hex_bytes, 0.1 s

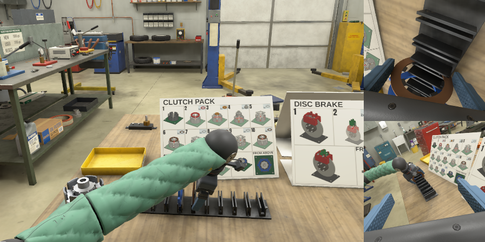R 546 237 653, -90 22 37, 41 14 90, 110. L 40 501 746, -26 89 38, -8 37 -92, 100. Base. Camera 1359, 0 35 94, 100 1 0

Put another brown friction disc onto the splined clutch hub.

8008008008008008000007FD7FE7E48008008002EA800800800
